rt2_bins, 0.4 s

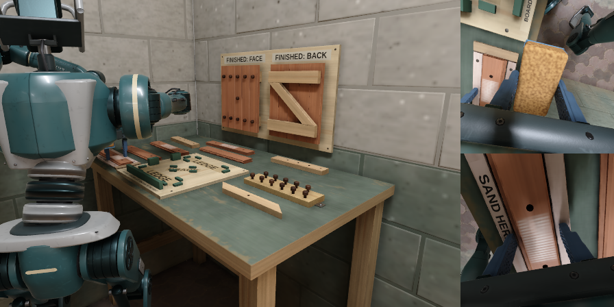R 472 -64 22, -1 0 -100, 50 -87 -1, 63. L 303 -48 131, 1 0 -100, -55 83 0, 51. Base. Camera -855 -307 361, 95 -18 -26, -19 -98 -1

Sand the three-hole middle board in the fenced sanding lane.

0 128 128 155 128 128 128 88 132 128 127 128 128 128 160 128 128 128
